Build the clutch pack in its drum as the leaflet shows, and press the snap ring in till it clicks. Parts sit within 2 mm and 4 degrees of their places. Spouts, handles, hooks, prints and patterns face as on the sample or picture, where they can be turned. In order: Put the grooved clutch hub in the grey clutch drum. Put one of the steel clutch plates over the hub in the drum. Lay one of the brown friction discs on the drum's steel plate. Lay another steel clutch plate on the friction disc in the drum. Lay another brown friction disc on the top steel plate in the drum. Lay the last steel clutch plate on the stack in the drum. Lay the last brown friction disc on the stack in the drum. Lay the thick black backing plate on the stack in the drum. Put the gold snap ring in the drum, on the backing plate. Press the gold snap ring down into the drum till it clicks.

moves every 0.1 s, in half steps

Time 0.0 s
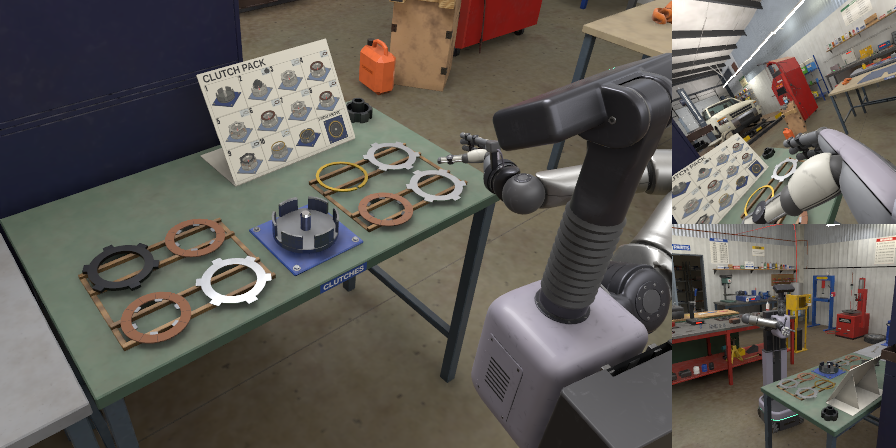C538 R561651506421521557558497581081t513490603i518589604m503590605r489590602e654631455

R498498498
hold
Ri501500500r500491501
Rm501500500r500464495
R498500500i502500500m502500500r502446473
Rr502457456
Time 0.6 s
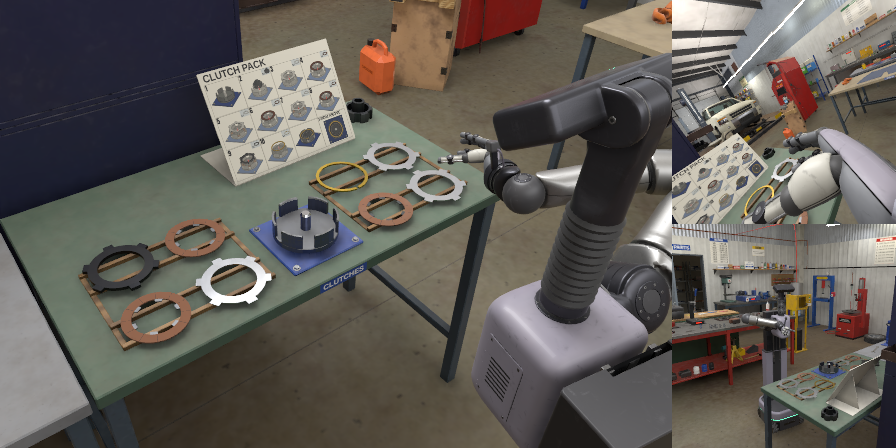C538 R561651505421521557558497581081t513490603i519589604m504590605r489553596e654631455

Rr502481461
Rr501497479
hold
Rr500500497
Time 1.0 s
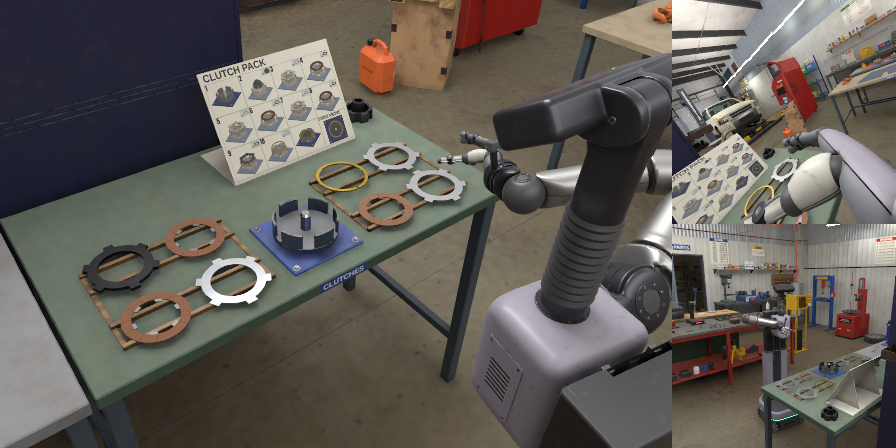C538 R561651506421521557558497581081t513489603i520589604m505590605r492533557e654631455

R498498500
R493494507504496496500
R490490521509492493500
R484484538516486486500
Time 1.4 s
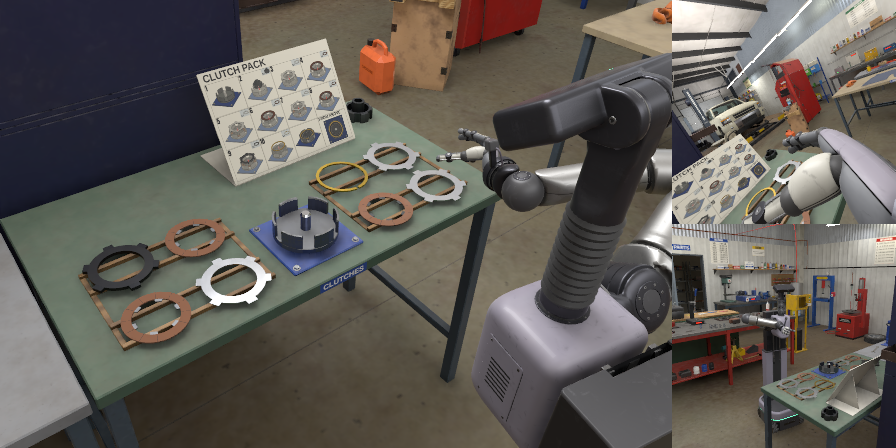C538 R560650508420521556556493583081t513489603i520589604m505590605r492534555e654631455

R482480556525482479500e502512504
R482478570532476469500e504518504
R487482583541474458500e503522506
R496492592546470447500e506520505
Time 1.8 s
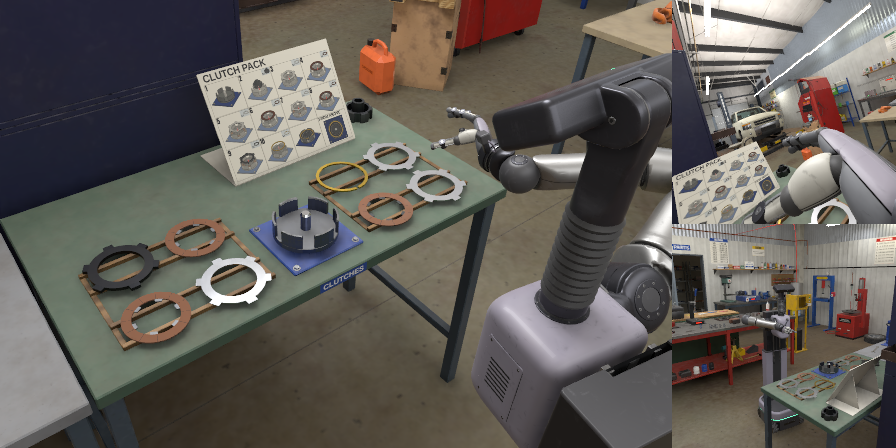C538 R557647520417527549540467586081t513489603i520589604m505590605r492534555e654633456

R509508600552470431500e503522506
R529530604555470418500e506524505
R551554606555470403500e506524505
R577582603552472393500e506526505
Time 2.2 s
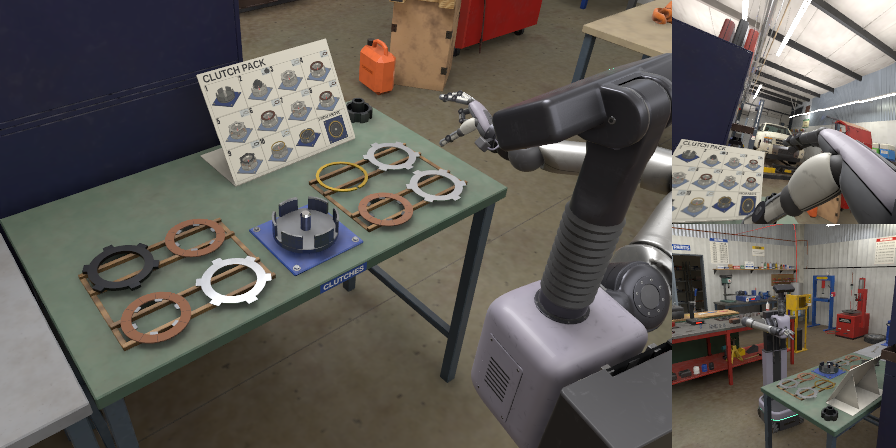C538 R563653538427550547499431573081t513489603i520589604m505590605r492534555e654636457

R602606598545472384500e506524503
R629626587535474379500
R653636573526474378500
R671636557513476383500
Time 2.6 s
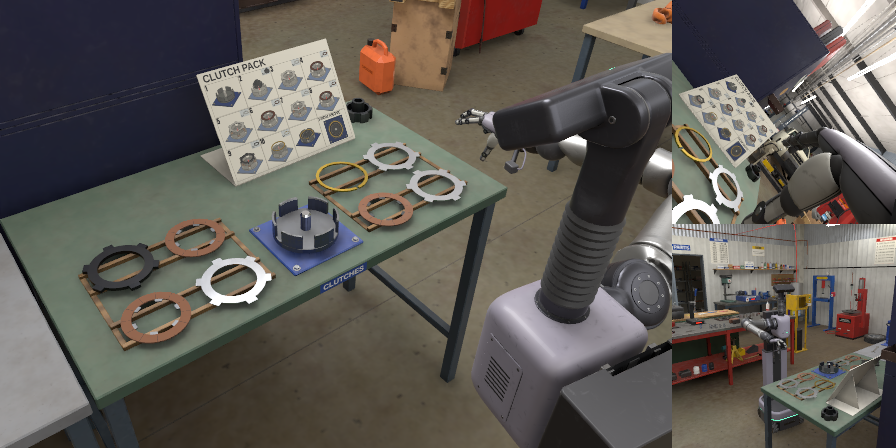C538 R586675553466578552441439553081t513489603i520589604m505590605r492534555e655641458

R679628538502478392500
R675610521495480403500
R660590508489484416500e502512500
R635568499489488432500
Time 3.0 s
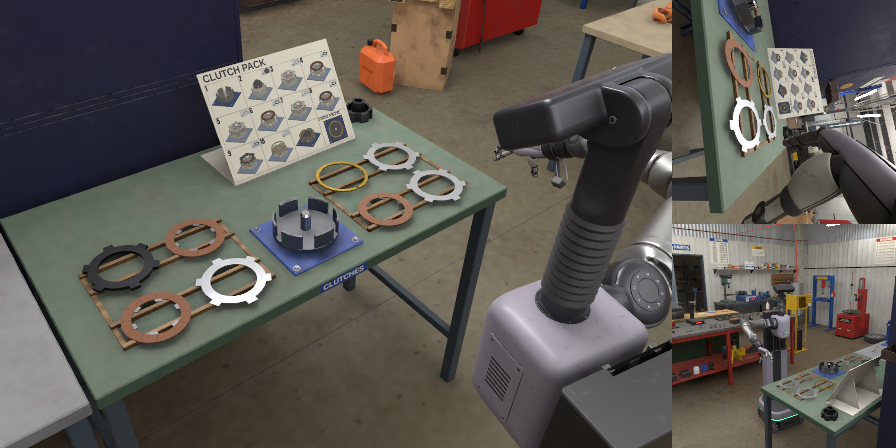C538 R617694557507587549412482545081t513489603i520589604m505590605r492534555e656643458

R603548493489492451500
R565528493491496471500
R531512495496498485500
hold
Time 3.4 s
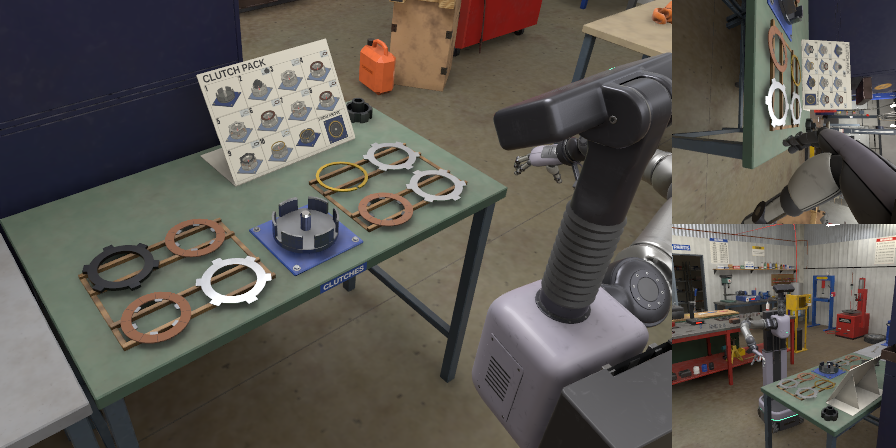C538 R628700556521587545410500543081t513489603i520589604m505590605r492534555e656644458

hold
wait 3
R496496498
R494494495
hold
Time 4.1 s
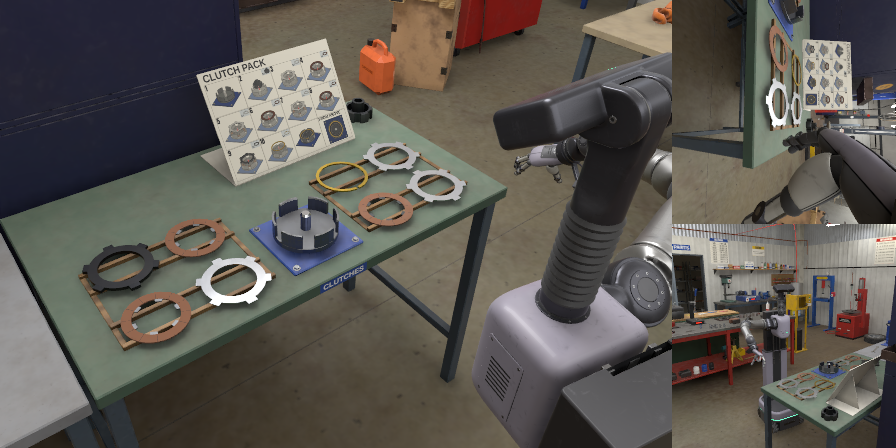C538 R628699556521587545410500543081t513489603i520589604m505590605r492534555e656644458

hold
hold
hold
B501499501
B506495505
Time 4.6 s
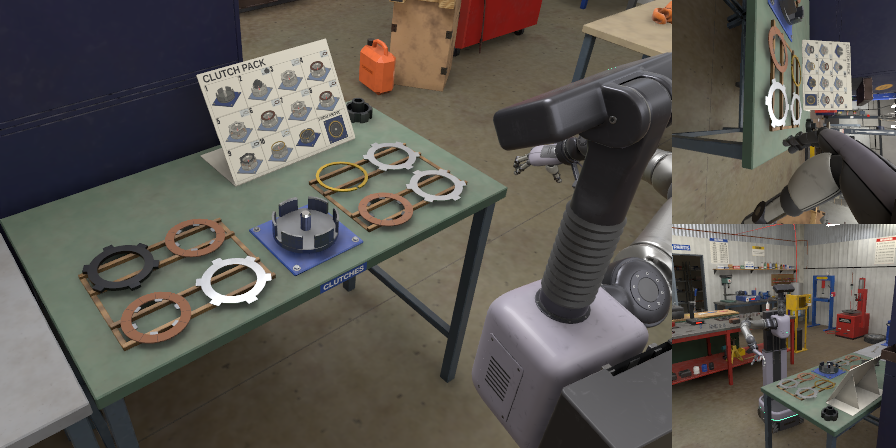C538 R628699556521586545409500543081t513489603i520589604m505590605r492534555e656644458

B513490510
B520484516
B526479521
B531474526
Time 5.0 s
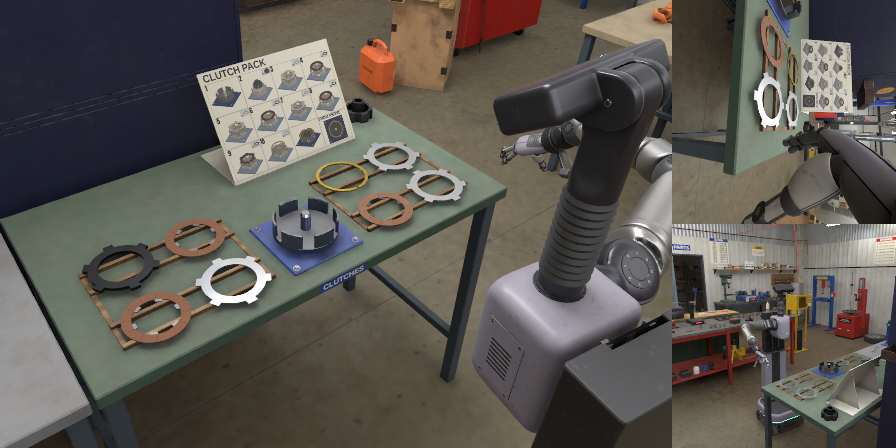C538 R621699570519587547407500538081t513489603i520589604m505590605r492534555e655644471

B537470530
B542467533
B546464537
B550462540
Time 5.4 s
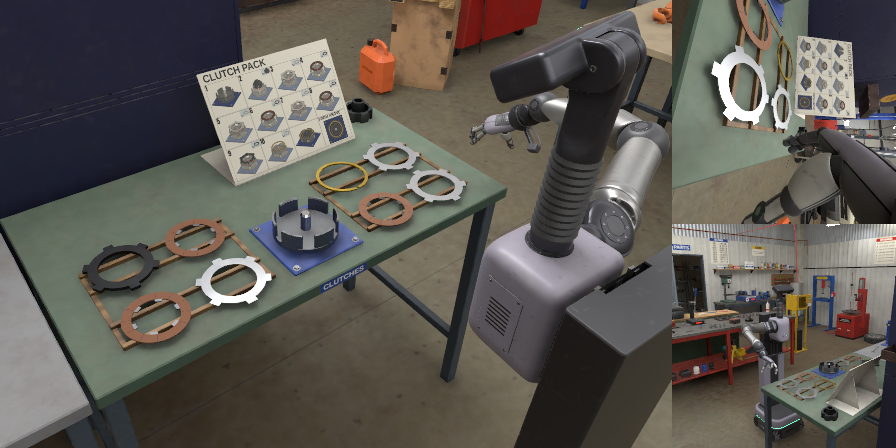C538 R605699597514587548404500528081t513489603i520589604m505590605r492534555e650644500

B553459542
B554458543
B555457545
B556457545
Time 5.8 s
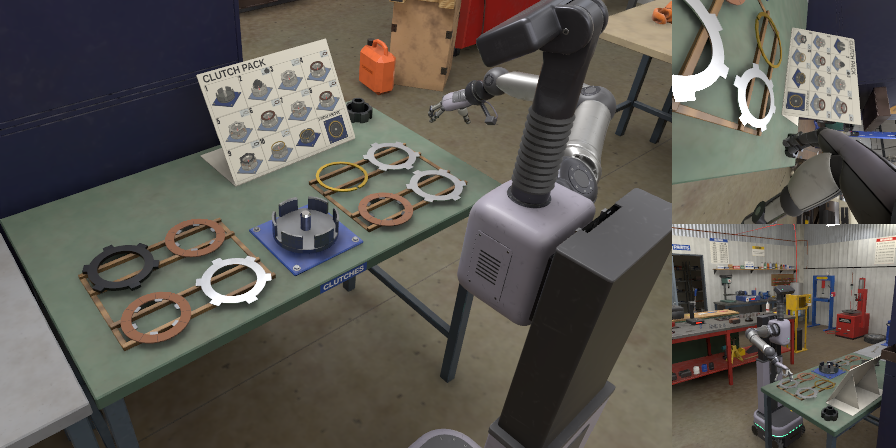C538 R582699628507587550401500515081t513489603i520589604m505590605r492534555e639644537

B556457544
B554458543
B551460542
B548463539
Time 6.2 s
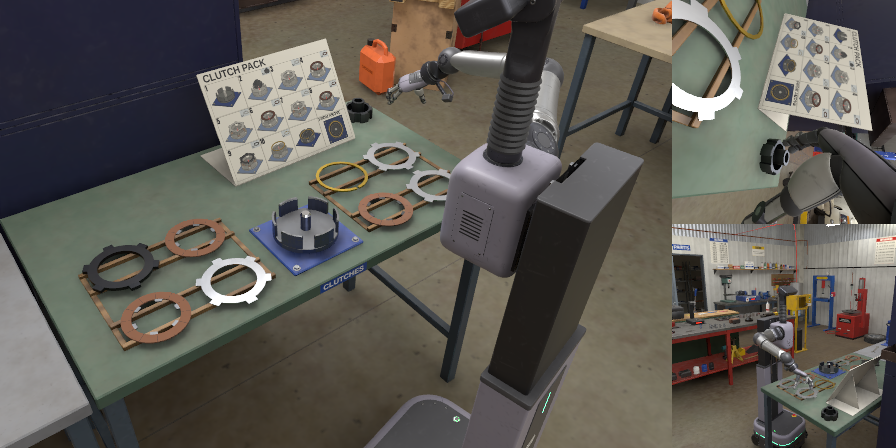C538 R558700653502587550400500503081t513489603i520589604m505590605r492534555e623644573

B545465536
B540468532
B535472528
B529477524
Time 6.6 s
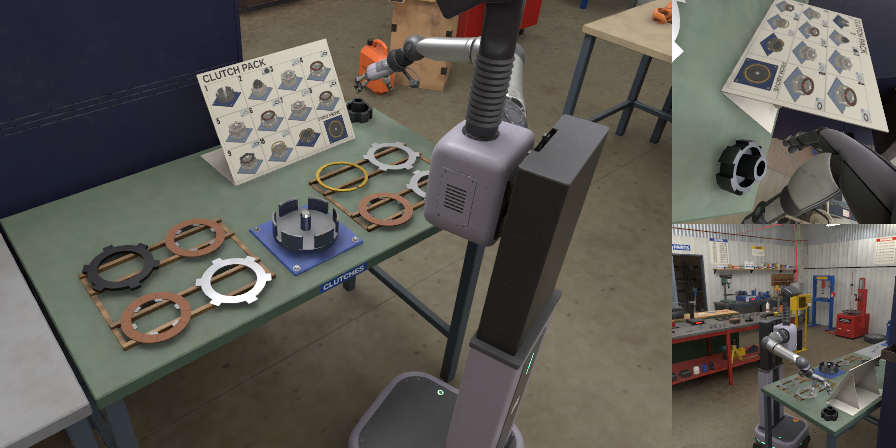C538 R533700673496587550400500493081t513489603i520589604m505590605r492534555e608644599

B523482519
B516487514
B510492508
hold
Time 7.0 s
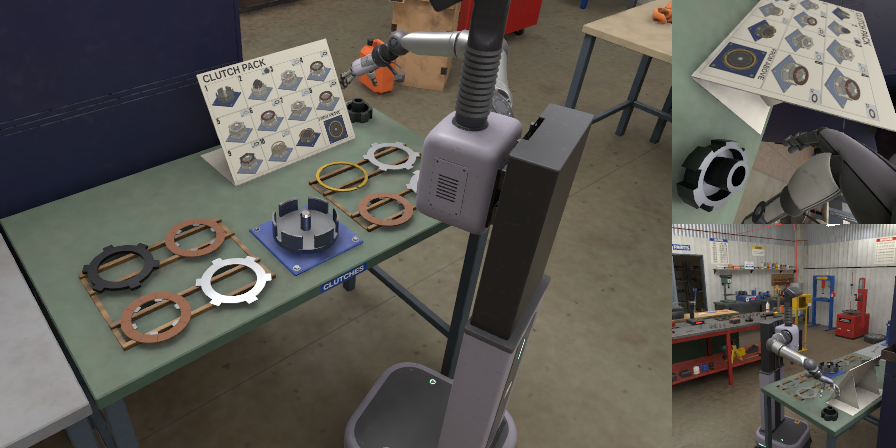C538 R524699679495587550401500489081t513489603i520589604m505590605r492534555e600644609

hold
hold
hold
hold
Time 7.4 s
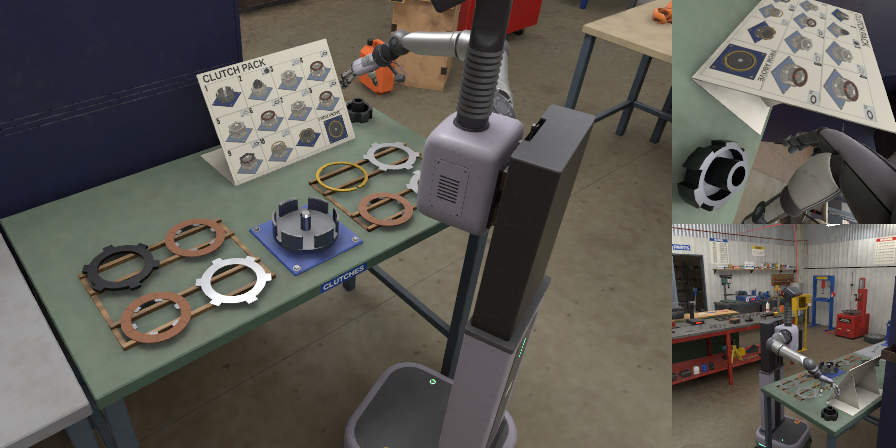C538 R525699678494587550401500489081t513489603i520589604m505590605r492534555e600644609

hold
hold
hold
R500500504500502500500t500505501i500492501m500495500
R499504512500506500500t500512501i500485501m500488500
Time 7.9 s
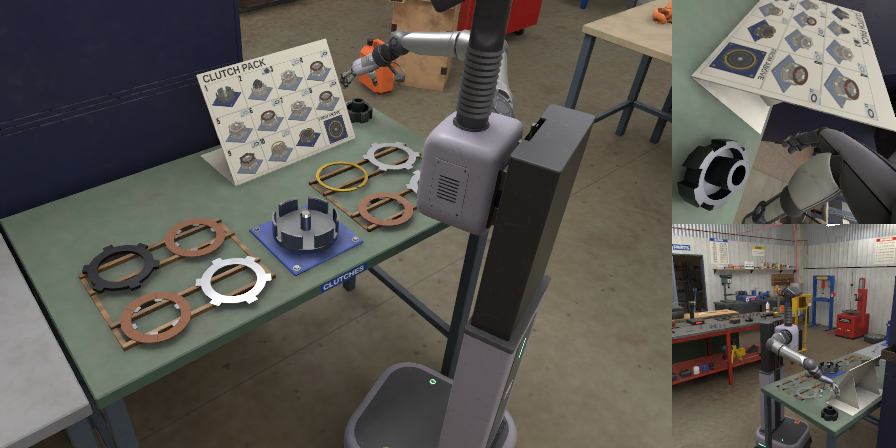C538 R525699679495587550401500490080t513492604i520584605m505587605r492534555e600644609

R500516520500510500500t500512501i500487500m500488500
R500526522500512500500t500512500i500496500m500488500
R500540516t500505500i500496500m500495500
R499548508i500499500m500499500
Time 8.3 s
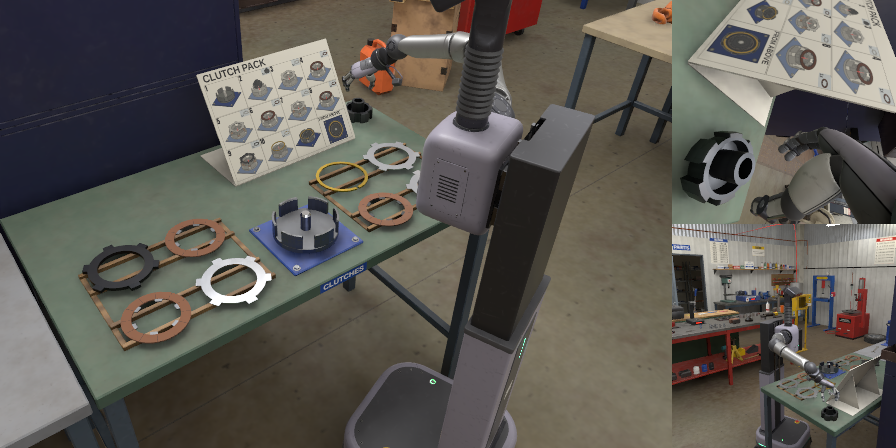C538 R525705683498587550400500495057t513505605i520574605m505574605r492534555e596645610

R500554502502502500500t500509500i500493500m500496500r500500499
R500554498t500502500i500499500m500498500r501500500
R500550498t500512499i500494500m500493499r500500499
R500542498t500497500i500502500m501500500r500500501
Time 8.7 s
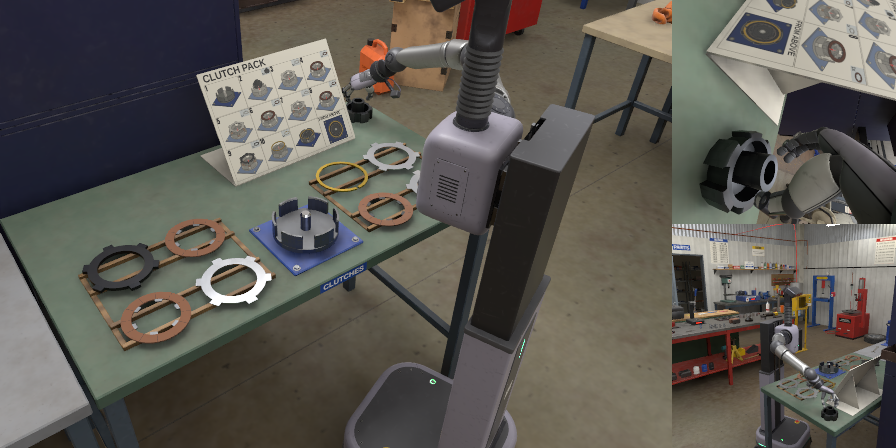C538 R525713683498586550400500496048t513510605i520570605m505571605r492534555e594648611

R500528498i500502500m500501500
R500516498t500494500
hold
hold
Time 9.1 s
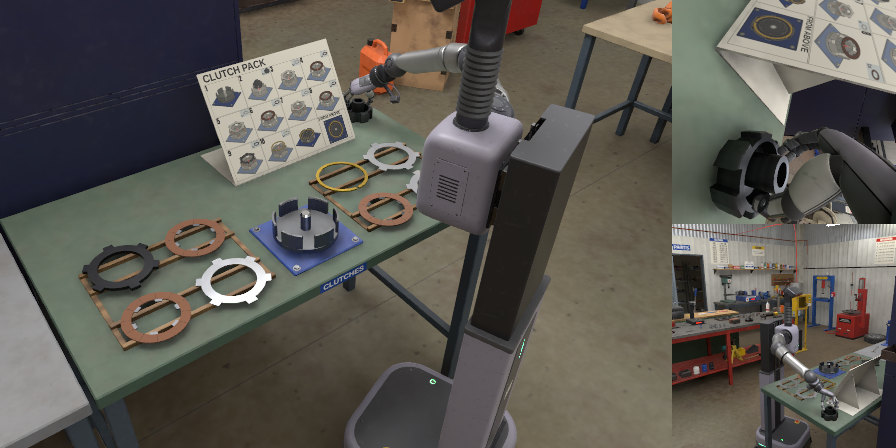C538 R525717683498586550400500496053t513507604i520572605m505572605r492534556e593650611

hold
Rt500505500i500496500m500496500
Rt500506500i500495500m500495500
Ri500495500m500495500
Rt500505500i500495500m500495500
Rt500504500i500495500m500495500
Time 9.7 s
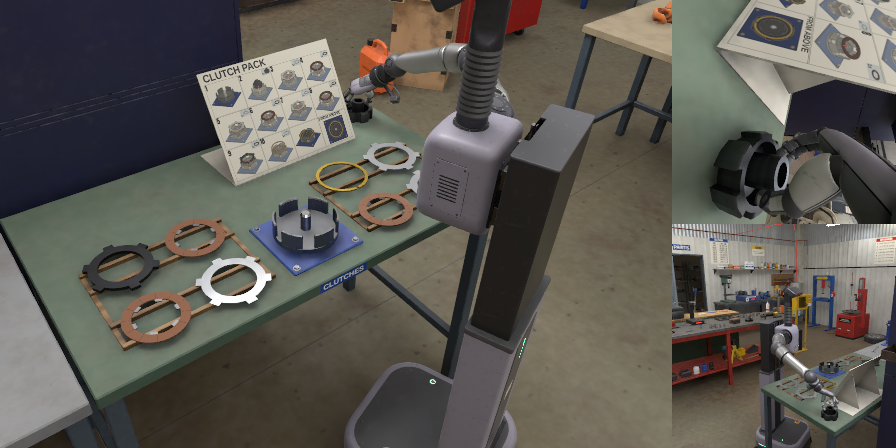C538 R525717683498586550400500496043t513512604i520567605m505567605r492534556e593650611

Rt500504500i500495500m500495500
Rt500504500i500498500m500495500
Rt500504500i500500499m500495500
Rt500506499i500496499m500497499r500500499
Rt501518496i499489498m500492497r500500498
Rt502524494i499487498m500489496r500500497
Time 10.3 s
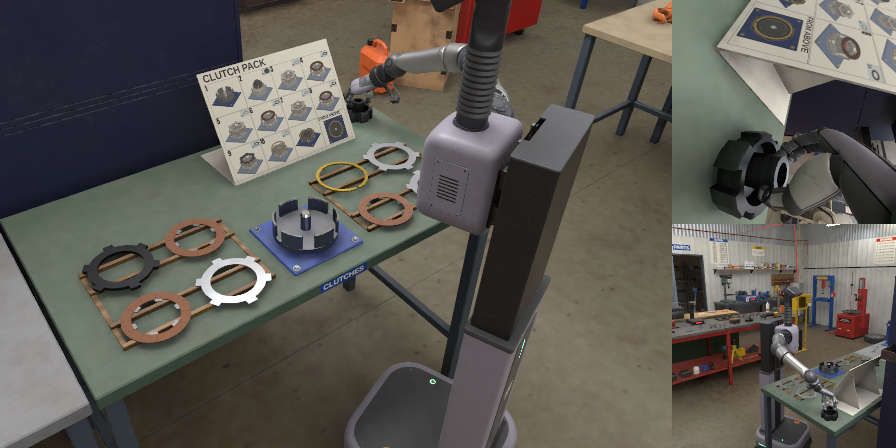C538 R525717683498586550400500496032t513517604i520562605m505561605r492534554e593650611

Rt502522494
Rt502524493i498487497m500487496r500500498
Rt502524493i498486497r500500498
Rt502525492r500500498
Rt502526492m499486495r500500498
Ri498486497r500500498
Rt502527491i498485497r500500498
Rr500501498
Rt502528490r500501498
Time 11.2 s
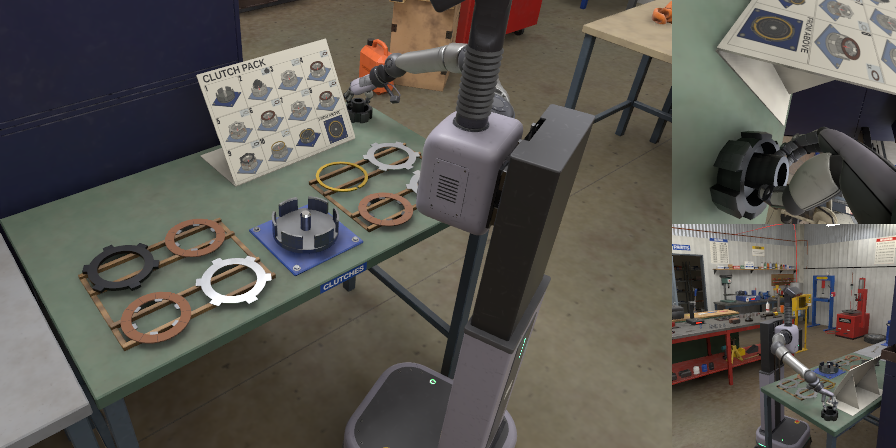C538 R525717683498586550400500496031t513518604i520562605m505561605r492535548e593650611

Rt502529490i498484496m500485494
Rr500501499
R502498498t502530489m500484494
Ri498483496r500501499
Rt502531488i498483495
Rt503532488i498482495m499483493
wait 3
R500494498
R500484498
R500472498
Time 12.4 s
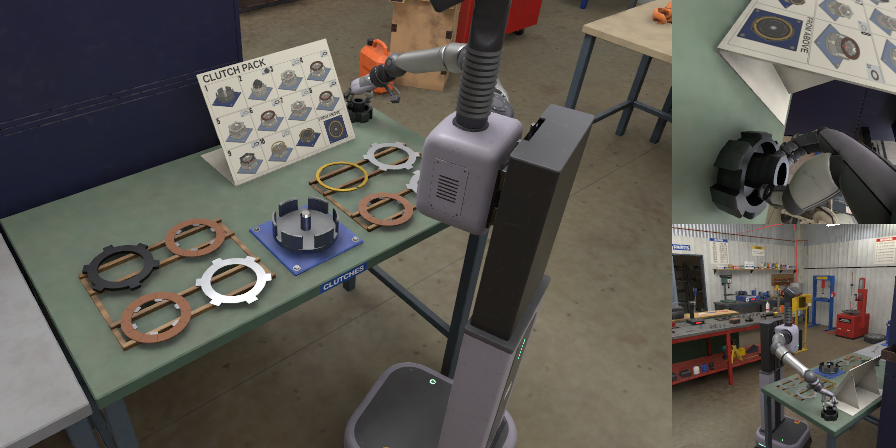C538 R525717683498586550400500496031t514518604i521562605m505561605r492536547e593650611

R500452498
R498430496
R503418490
R508410481
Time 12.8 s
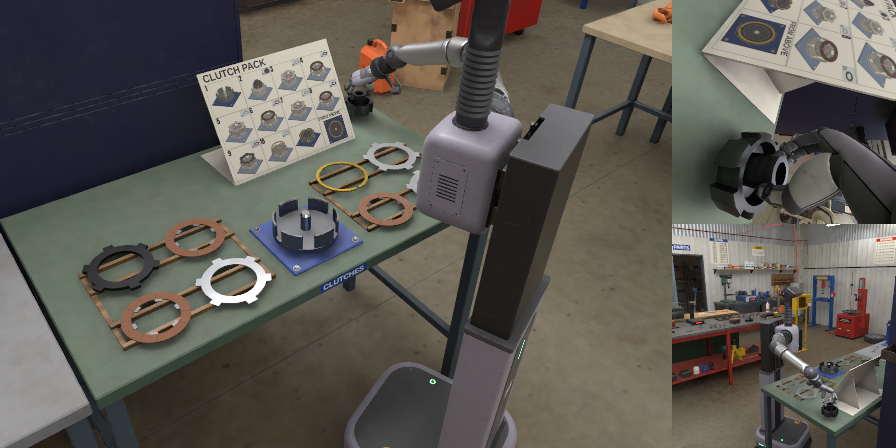C538 R525711683498587550400500496030t515518605i521561605m505561605r492536547e595646611

R517414470t500532487
R529424457500500500500
R543442440e589516476
R553458425e604562469
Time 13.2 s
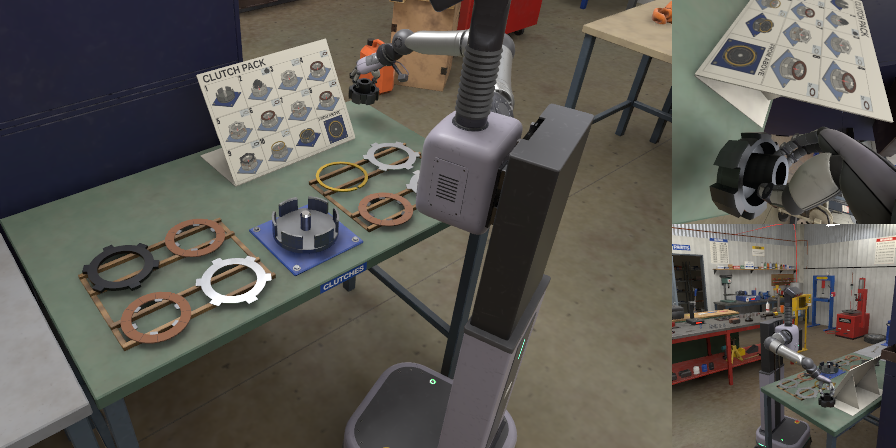C538 R530697678498587550400500496030t515518604i521561605m505561605r492536547e606643608

R554472413e605618463
R552482409e587640455
R553484407e570634447
R555486407e559614440
